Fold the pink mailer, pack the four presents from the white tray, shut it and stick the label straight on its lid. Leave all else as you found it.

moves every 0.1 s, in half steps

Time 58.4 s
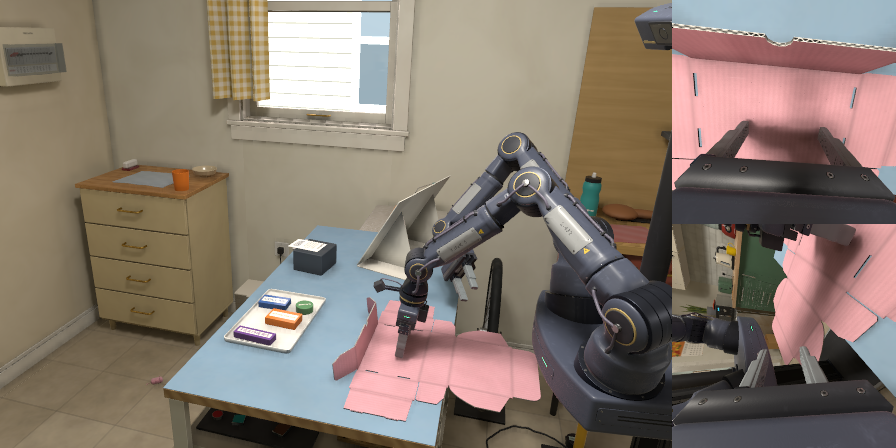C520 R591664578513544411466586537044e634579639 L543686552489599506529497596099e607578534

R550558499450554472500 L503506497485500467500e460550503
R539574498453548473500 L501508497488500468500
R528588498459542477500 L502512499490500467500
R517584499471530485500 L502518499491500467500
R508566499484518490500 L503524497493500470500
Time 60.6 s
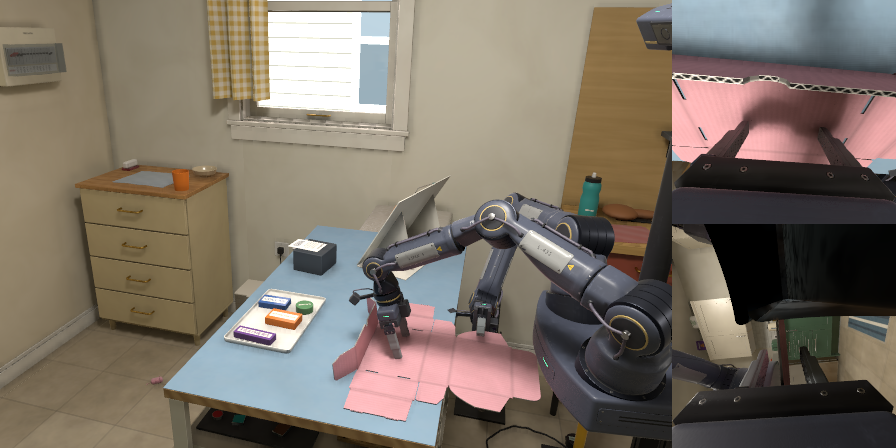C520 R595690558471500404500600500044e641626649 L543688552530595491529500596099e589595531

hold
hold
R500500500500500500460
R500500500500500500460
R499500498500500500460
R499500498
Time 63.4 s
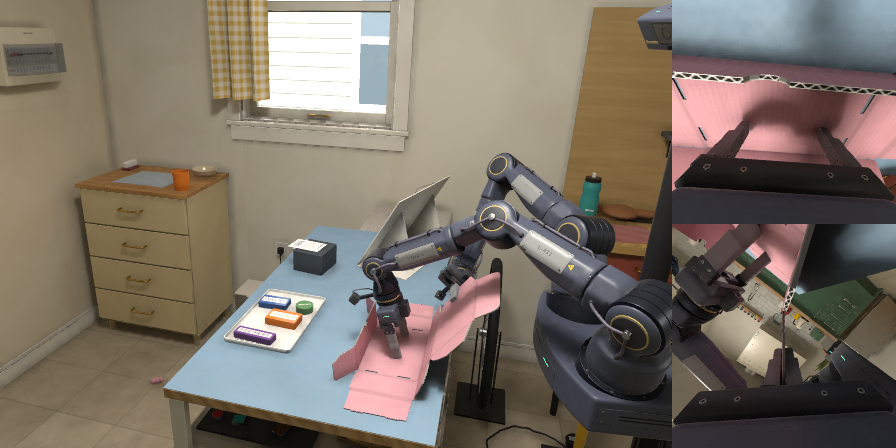C520 R576660562472501404574564479004e626593642 L543688552529595491529500596099e589596531

R442492513494502481500
R447502513497502488500
R450510511498502496500
R458512510500502500500
R476508504499502498500
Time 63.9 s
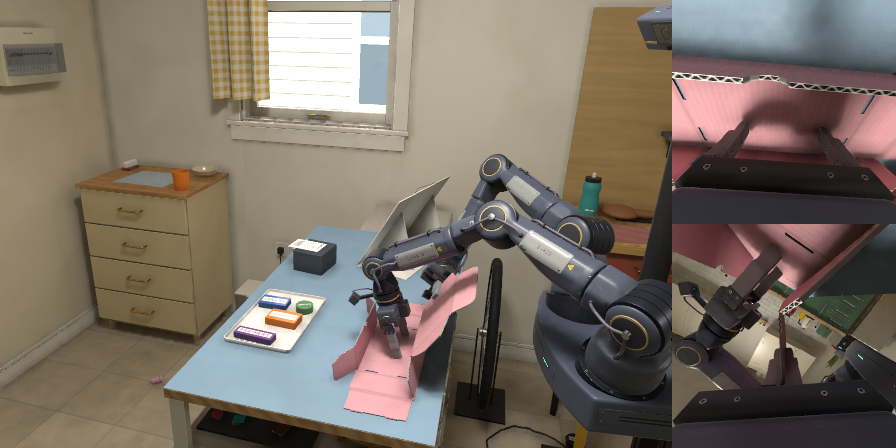C520 R566660565472500404579556477002e620594640 L543688552530595491529500596099e589596531

R493500499499502492500
R503492497494500483500
R506490495491500471500
R505490496490500463500
R503496497489500461500
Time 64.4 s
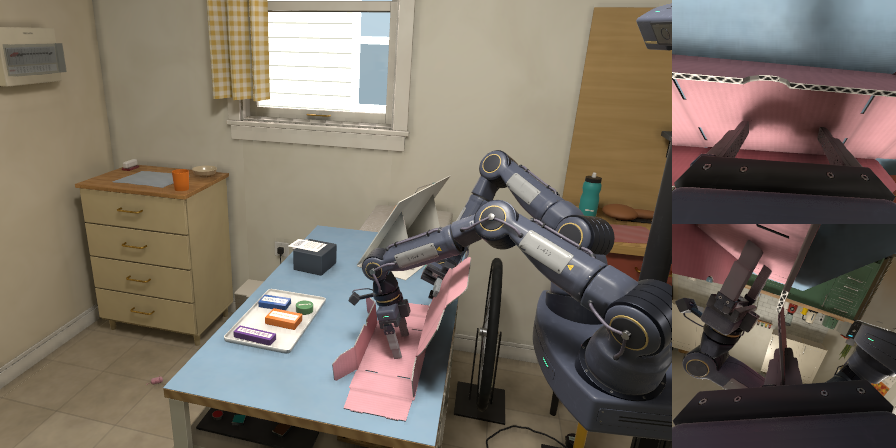C520 R566657565472500404590536473002e620590638 L543688552530595491529500596099e589596531

R501500497493500475500
R499504498497500488500
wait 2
R499510498
R499512498 L504520494
L491484491501500506500
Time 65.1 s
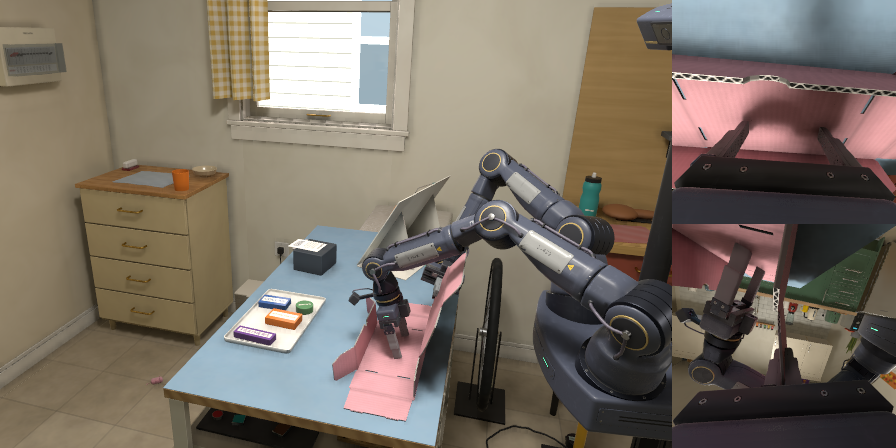C520 R567657565472500404592528473002e619589637 L543688552530595491529500596099e589596531

L476442487504500514460
R501512497 L459406477509500525460e533420491
L451400465510500533460
L438414451509500535500
L424436444508500532460
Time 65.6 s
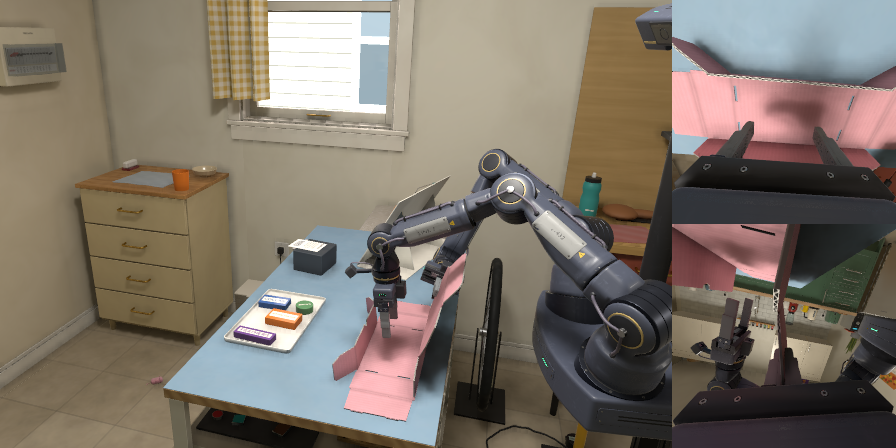C520 R566657565472500404592529473002e619589637 L532669545509600498528500596077e596578528

L410464442505500520460
L403488441501500508460
L399502442501500502460
L402504443500500500466
L420504455
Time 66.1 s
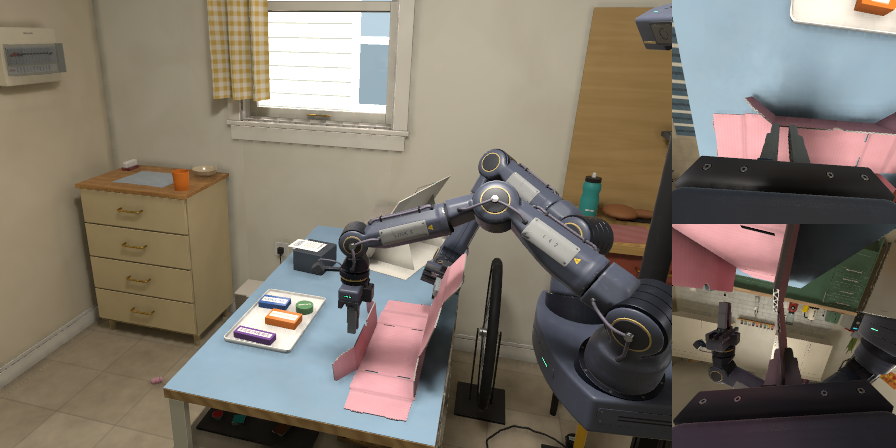C520 R566657565471500404592529473002e619589637 L507665531500600500528500596005e580583517

L443504466
L470502483
hold
hold
hold
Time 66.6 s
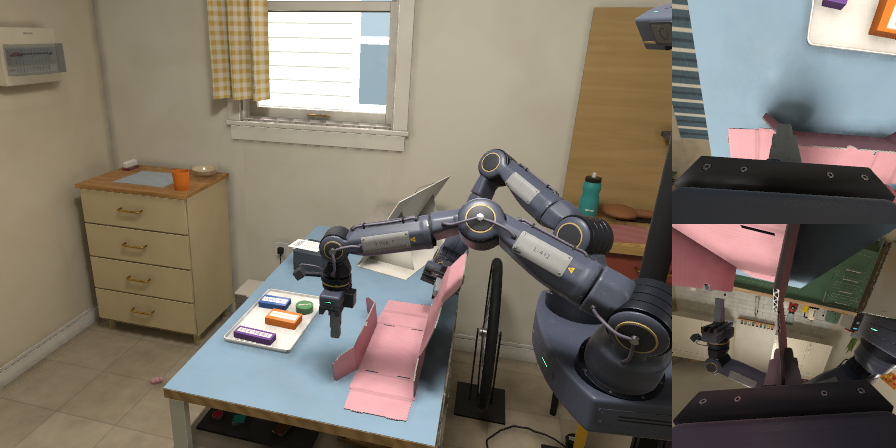C520 R566657565471500404592529473002e619589638 L499665527500600500528500596000e574588511

hold
hold
L500500500
hold
hold
hold
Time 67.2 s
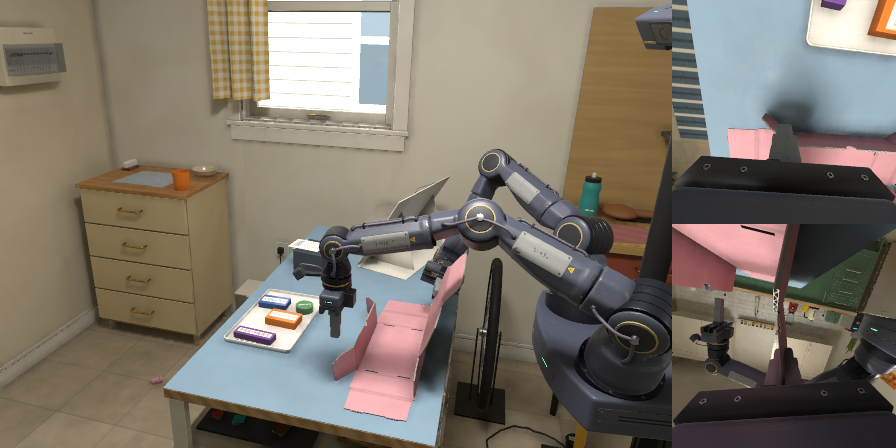C520 R566657565471500404592529473002e619589637 L499665527500600500528500596000e574589512

R505512496 L505540498e500520511
R508512494 L508580499e498538516
L508606499e492552512
R503512497 L504596494e491548504
L510558474506500499500e491514495
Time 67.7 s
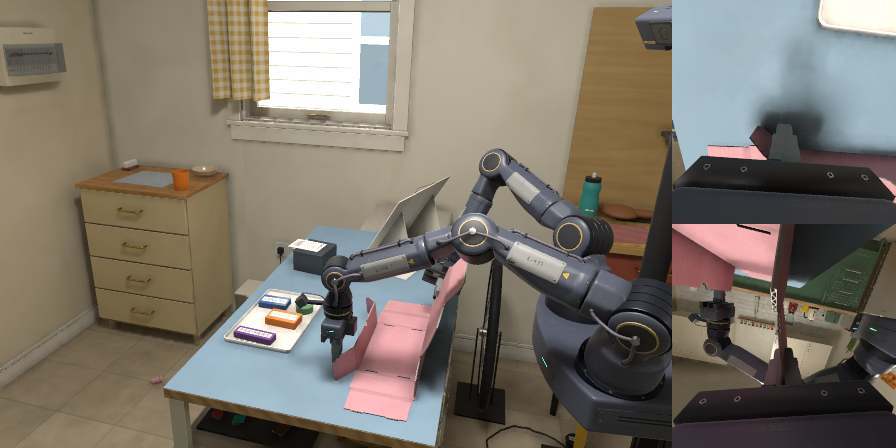C520 R567657565471500404592529473002e619589638 L500686526500600500528500596000e572598514

L518520452514500496500
L534496445522500495500
L549494447530500493500
L560494464539500489500
L564494482544500487500
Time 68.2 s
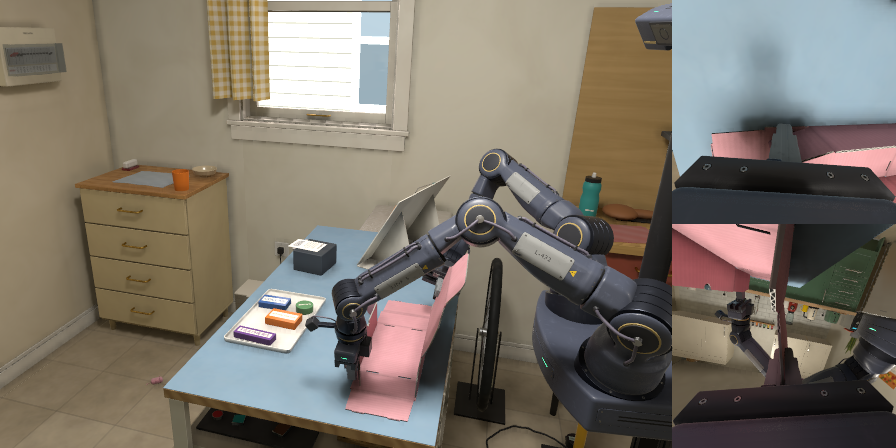C520 R567657565472500404592529473003e619589638 L509686516506598521528478594000e571585504

L569494506546500486500
L565494528544500487500e489476446
L556494547543500487500e489492461
L539496557537500490500
L520498559531500490500
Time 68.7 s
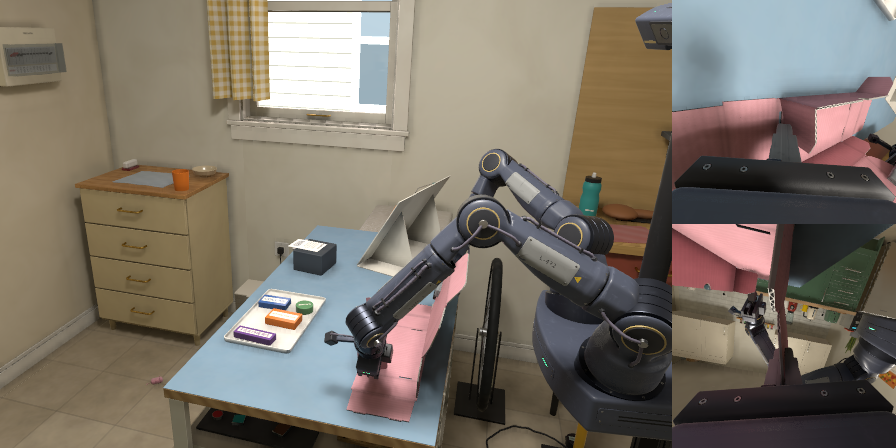C520 R568657565472500404592529473003e619589638 L524685525516580557523440577000e568579491

L505500559525500493500
L492502550519500494500
L484502542515500495500
L490500522510500498500
L501500497506500499500
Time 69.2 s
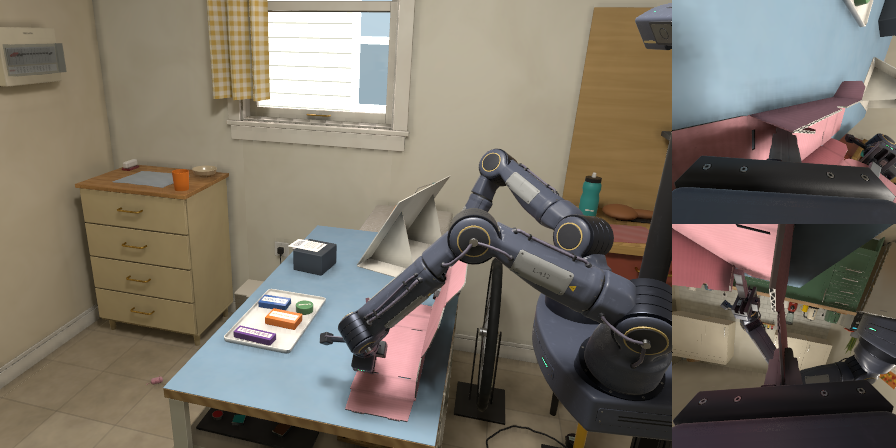C520 R567657565472500404592529473003e619589638 L522685535520571567520430568000e564586489

L515500451506500499500
L527502404510500498500e492490442
L540498355e494480419
L553494331504500498500e501472410
L578494353e509464423
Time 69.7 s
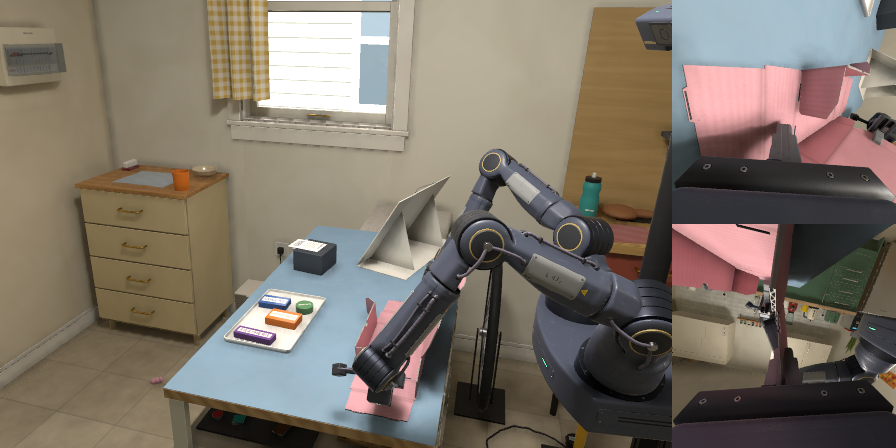C520 R567657565472500404592529473003e619589638 L532685505520567571519426564000e563582474

L602500395e517460444
L600506483e516466486
L578506550e514476520
L518504560
L472502554
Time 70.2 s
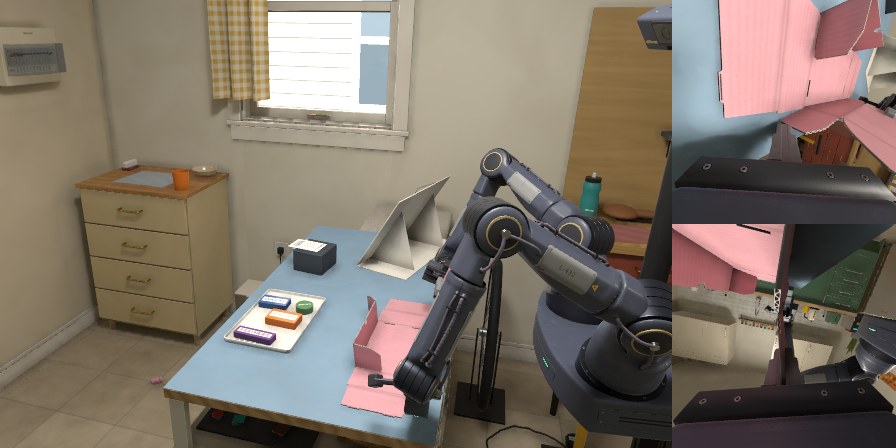C520 R568657566471500404592529472003e620589638 L546685501519568570519427566000e566574469

L446500560
L450500578
L474500597
L486500585e500512548
L509498573e506500543
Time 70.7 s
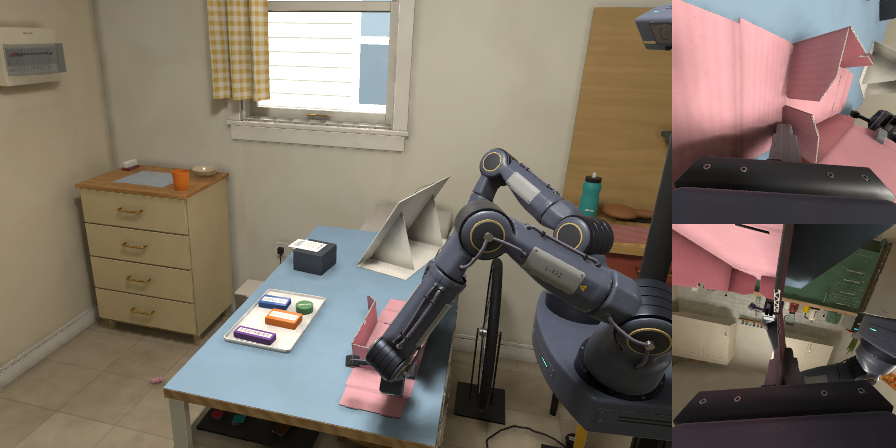C520 R567657565471500404592529472003e620589638 L537685519521567571519426565000e565579478

L524498562
L537500549
L541500532
L526500514
L501498497
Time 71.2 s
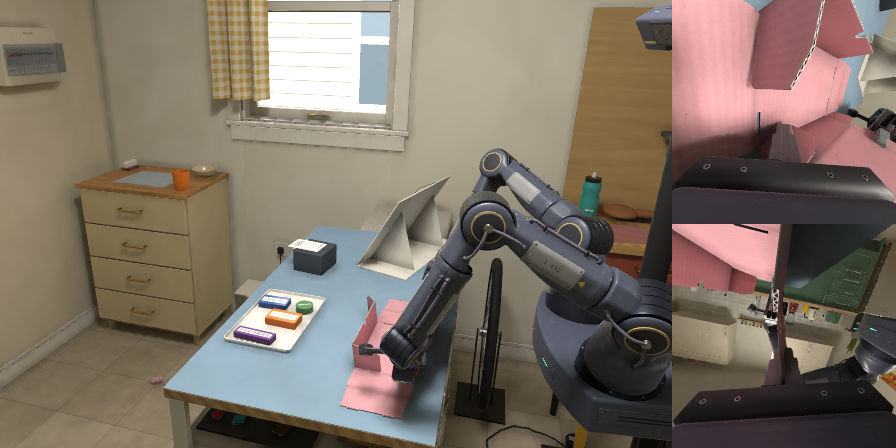C520 R568657565471500404592529472002e620589638 L544685529521567571519426564000e567576483

L461498472
L430494446496500502500
L419478414471500509500e509486511
L428462390443500515500e538452546
L441458369424500521500e550444563
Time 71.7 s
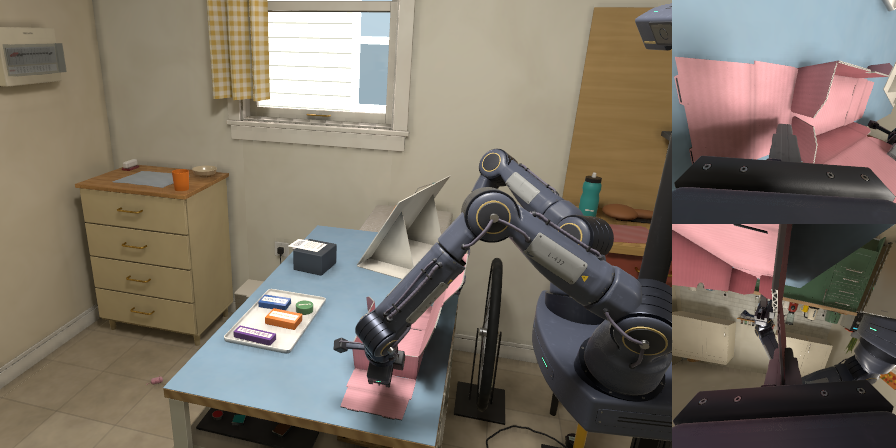C520 R567657565471500404592529473002e620589638 L527680509515585551524447581000e569574485

L451474353420500523500e544464568
L464498376430500521500
L474518409442500517500
L484524439457500513500
L489518457469500510500
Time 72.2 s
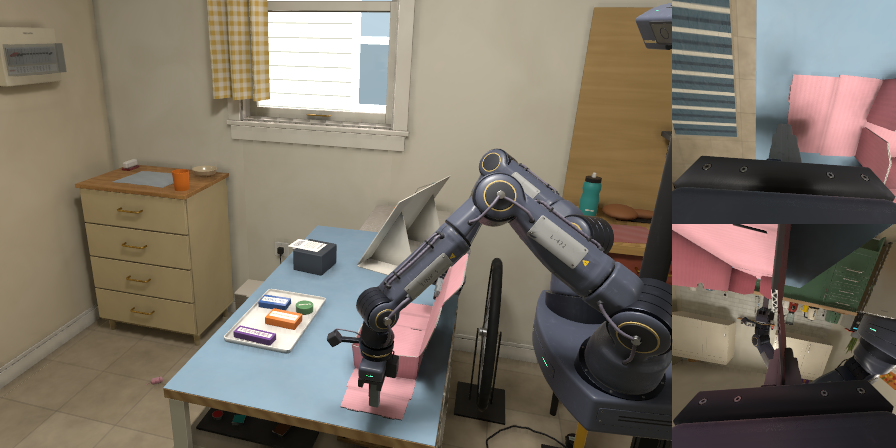C520 R567657565471500404592529472002e619589638 L519681485501600503528497596000e576572500

L496510476
R501512497 L500504491494500501500
L501500497498500501500
hold
hold
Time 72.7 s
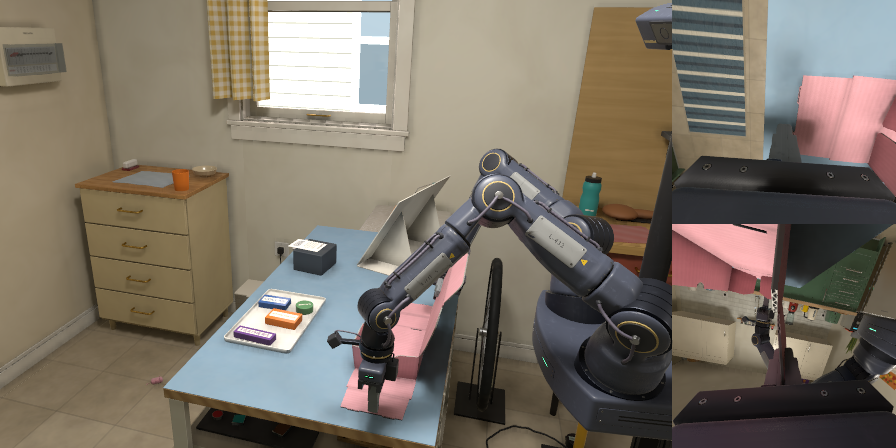C520 R567657565471500404592529473002e619589638 L519682483499600498528502596000e576573503

L493520503500502500500
L485540507500504500500
L490544507
L498530505500502500500
L504516509
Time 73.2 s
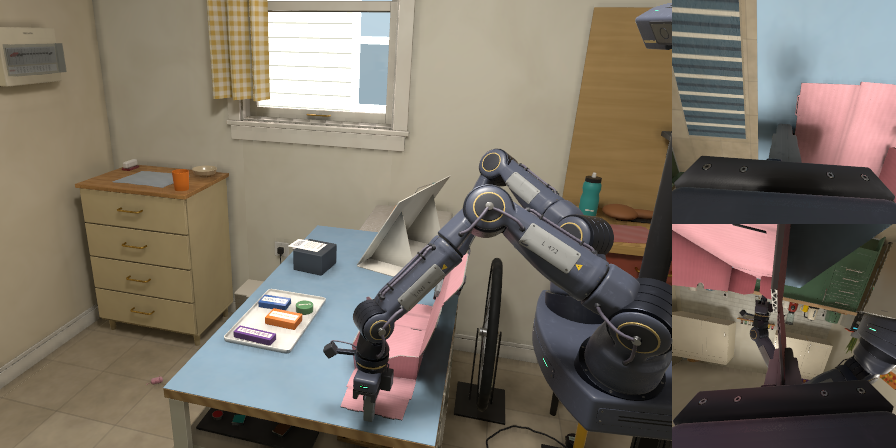C520 R567657565471500404592529473002e619589638 L517689484500600498530502595000e573579503

L503508512
L505508515
L506506517505500498500
L507494515517500494500e493492475
L506478513531500490500e486480445
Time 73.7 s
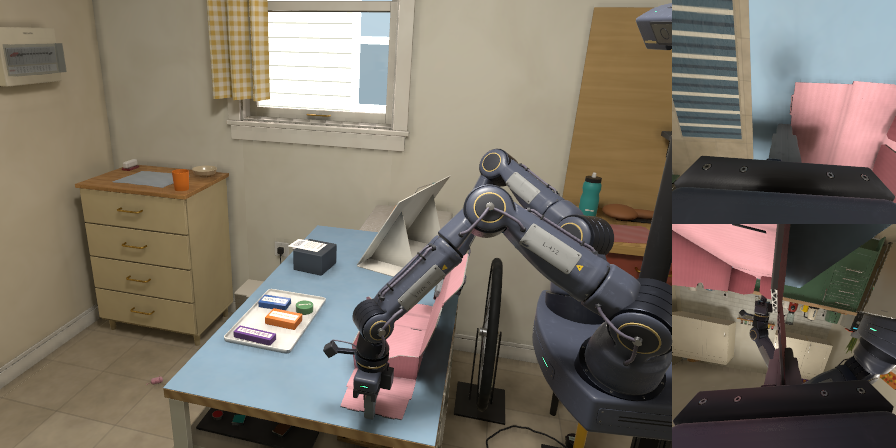C520 R568657565471500404592529472002e619589638 L518689486502600504530496595000e573578502

L506460513539500489500e486472430
L508454523541500488500
L513466534537502490500
L515482544535502491500
L517492547529502491500
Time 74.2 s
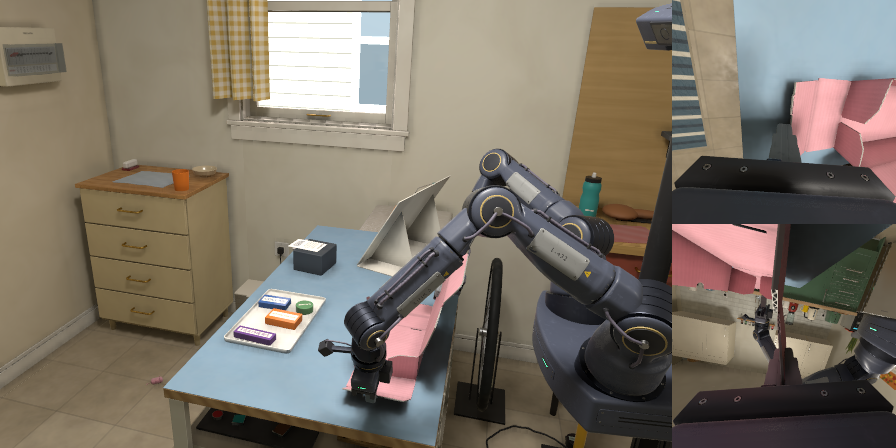C520 R568657565471500404592529472002e620589638 L519681491510594534528465589000e570573486

L519494553523502492540
L515474539511500495540
L515452533505500496540
L518440531499500492540
L527442530494500483540
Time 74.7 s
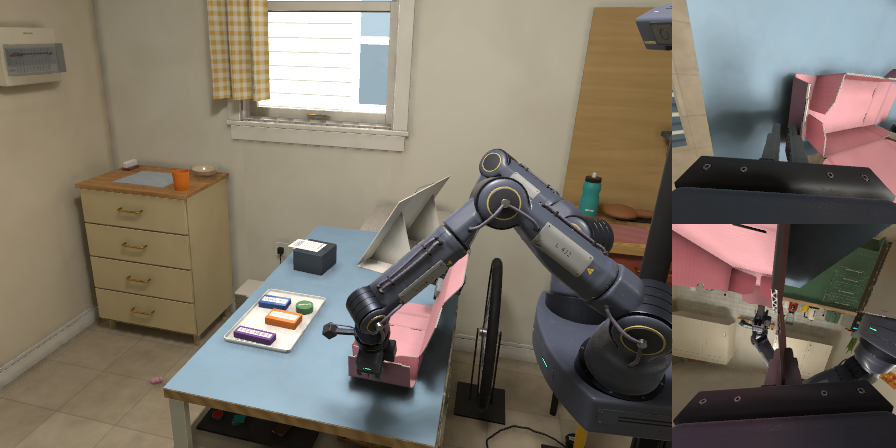C520 R568657565471500404592529472002e620589638 L522673500514591539527458587009e573569486

L534452537494500476540e516492535
L539466542492502473532
L544482555491502471500
L549494559491500471500
L549508559491500471500
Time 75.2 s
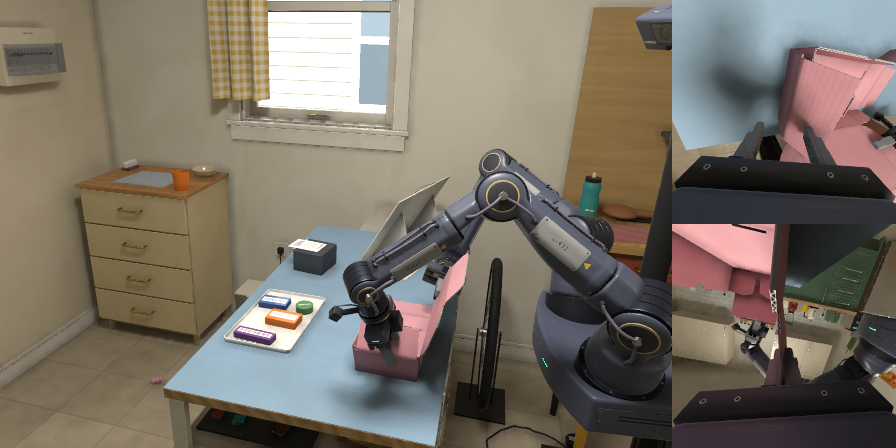C520 R568657565472500404592529473002e619589638 L532665512535588533517460590056e576569495

L545518550492500473500
L540530539492500473500
L535534528493500475500
L530540522494502476500e480554524
L524544515493502479500e482556523
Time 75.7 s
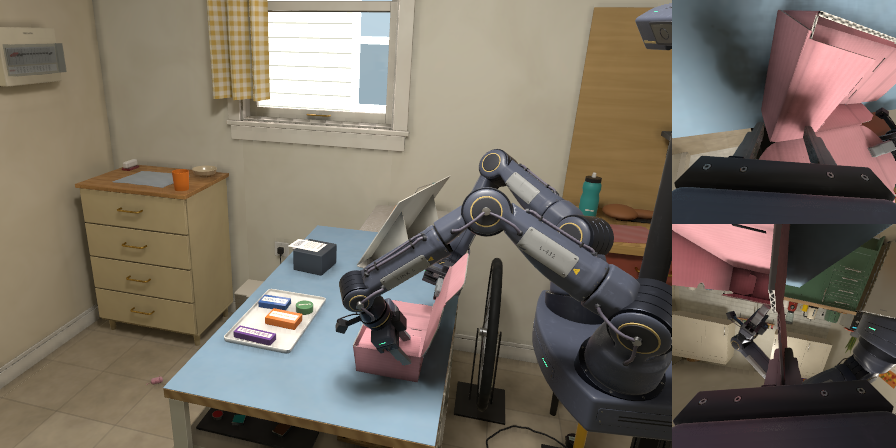C520 R568657565472500404592529473002e619589638 L542673522556579526508464593056e573579502

L505542511485508491500
L489538509475516503460
L487530506469520510460
L495524498467520510460
L498518486470520511500
